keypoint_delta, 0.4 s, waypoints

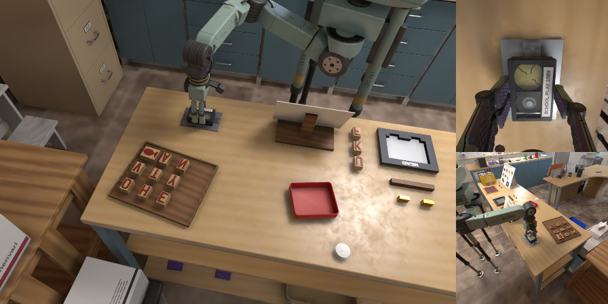R -78 832 793, 0 100 0, 19 0 98, 58. Base. Camera 873, 2 80 60, 100 -2 0

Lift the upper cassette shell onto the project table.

R450475512503500509499500491 B500500500
